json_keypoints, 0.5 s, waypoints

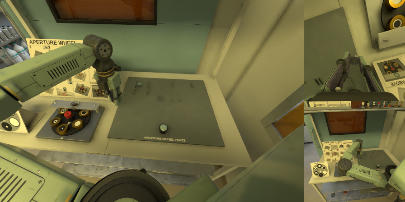R 658 -75 886, 0 0 -100, 76 65 0, 23. Base. Camera 225 -38 1310, 59 -32 -74, -48 -88 0
{"arm": {"points": [658.2, -75.2, 1006.4, 642.0, -89.1, 886.4, 674.9, -61.3, 886.5]}, "base": [0.0, 0.0, 0.000]}

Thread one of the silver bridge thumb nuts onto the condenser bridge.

{"arm": {"points": [690.8, -15.7, 1022.9, 680.5, -29.5, 902.9, 701.4, -3.1, 902.8]}, "base": [0.1, 0.0, 0.000]}
